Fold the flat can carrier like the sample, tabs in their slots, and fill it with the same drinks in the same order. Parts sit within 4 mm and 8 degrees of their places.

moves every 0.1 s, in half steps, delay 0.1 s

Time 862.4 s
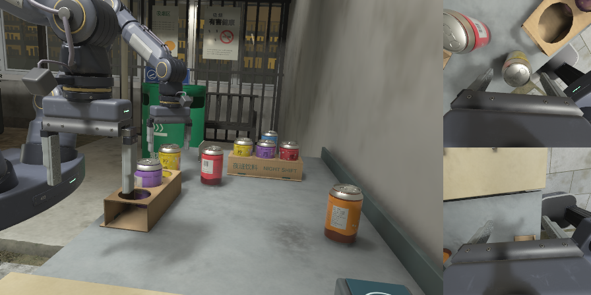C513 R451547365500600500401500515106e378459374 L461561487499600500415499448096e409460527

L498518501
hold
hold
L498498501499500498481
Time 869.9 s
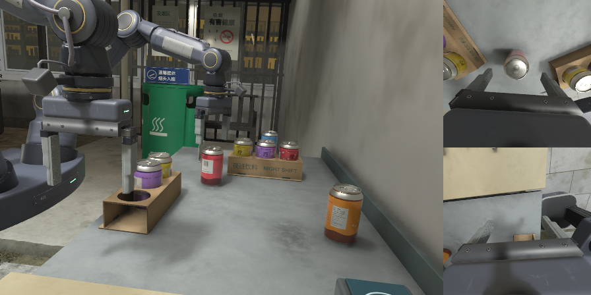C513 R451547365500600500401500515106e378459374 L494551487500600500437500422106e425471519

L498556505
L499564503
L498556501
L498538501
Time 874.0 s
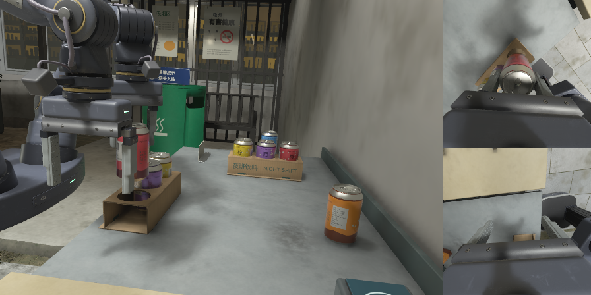C513 R451547365500600500401500515106e378459374 L453543415500600500415500448065e415469483

L497512504
L499500503
hold
hold
L504510503
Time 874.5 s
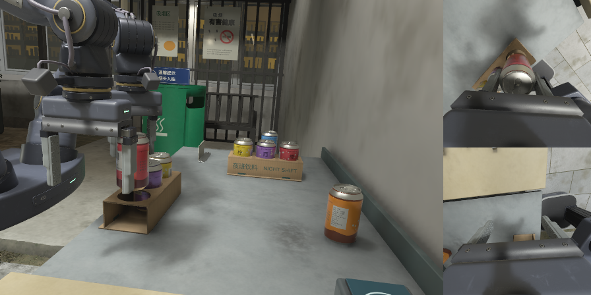C513 R451547365500600500401500515106e378459374 L453546415500600500415500448065e416470482

L505524502
L504532503
L501528502
L499530503
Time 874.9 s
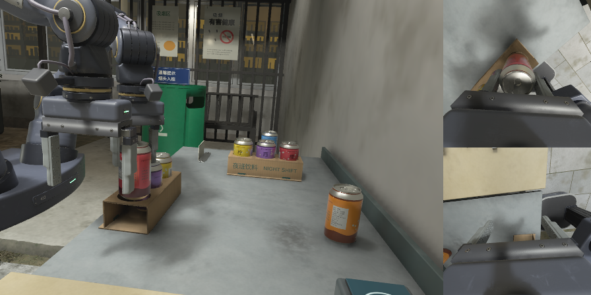C513 R451547365500600500401500515106e378459374 L454552415500600500415500448065e417472482

L498534501
L496542502
L496546502e516518496
L497542504
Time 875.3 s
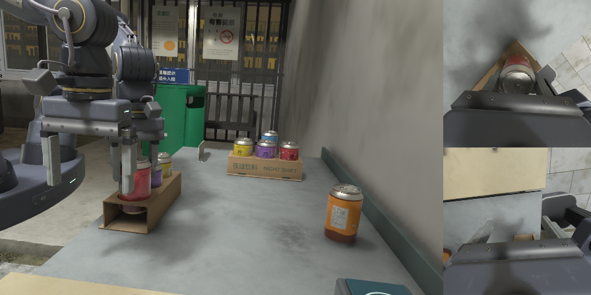C513 R451547365500600500401500515106e378459374 L454560415500600500415500448065e419474480

L499532503
L498514501
hold
hold
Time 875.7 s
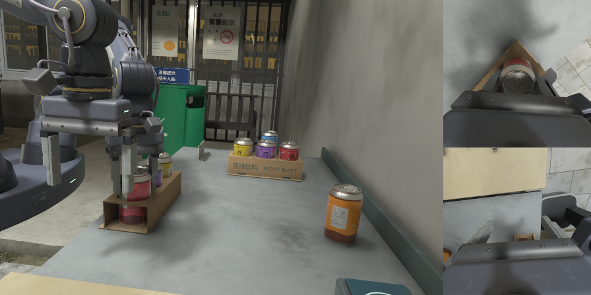C513 R451547365500600500401500515106e378459374 L454566415500600500415500448065e421476480

L498496501
hold
hold
hold
L499498503500500500540
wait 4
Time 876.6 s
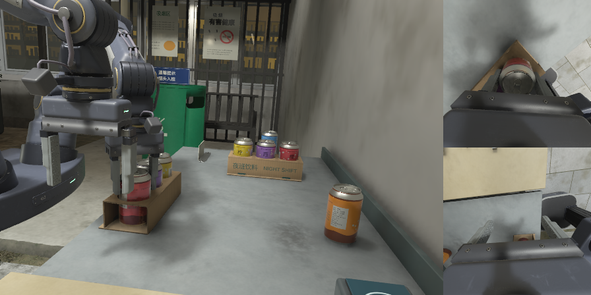C513 R451547365500600500401500515106e378459374 L454566415500600500415500448073e421477479

hold
hold
hold
hold
L496482502
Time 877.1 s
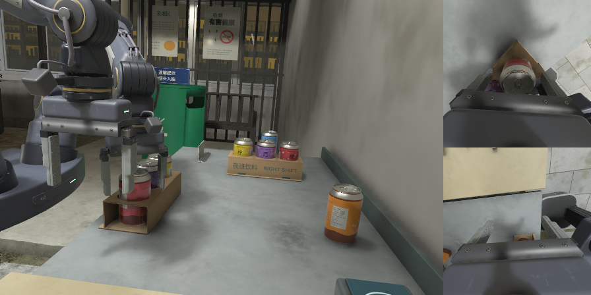C513 R451547365500600500401500515106e378459374 L454566415500600500415500448105e421477479

L496462502
L496428502
L495404507
L481402528
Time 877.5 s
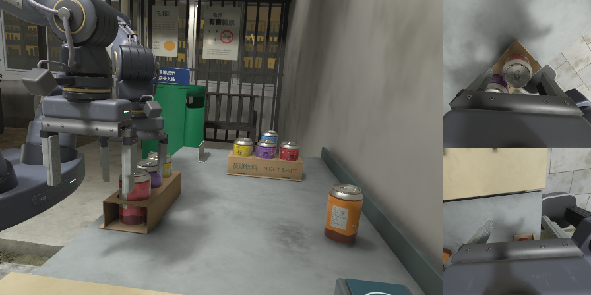C513 R451547365500600500401500515106e378459374 L454556415500600500415500448105e419474481

L462420552500502500500
L445448572
L440480579500500500500
L451496569
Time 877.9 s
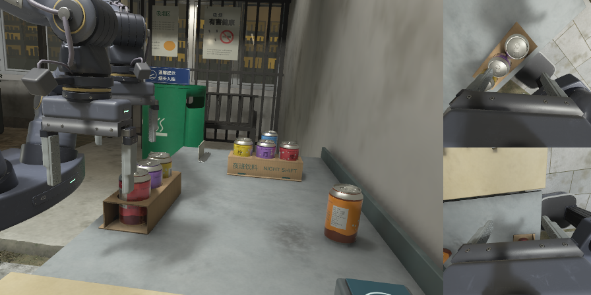C513 R451547365500600500401500515106e378459374 L447542424500600500414500448105e412464492

L464498551
L479500529
hold
hold
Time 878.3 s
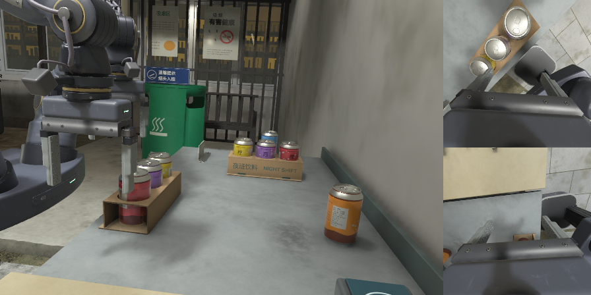C513 R451547365500600500401500515106e378459374 L439542435500600500414500448105e406458502

L498498501
hold
hold
hold
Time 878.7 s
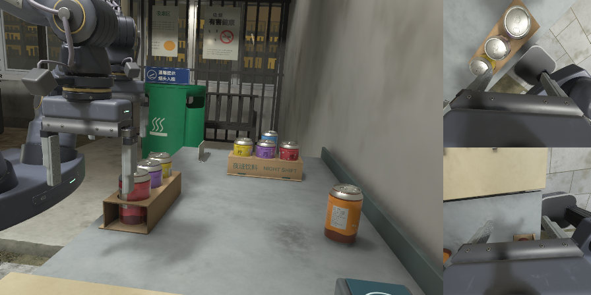C513 R451547365500600500401500515106e378459374 L439541435500600500415500448105e406458502

hold
hold
hold
hold
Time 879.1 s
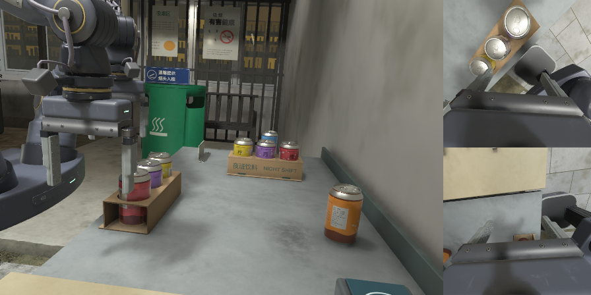C513 R451547365500600500401500515106e378459374 L439541435500600500415500448105e406458502

done
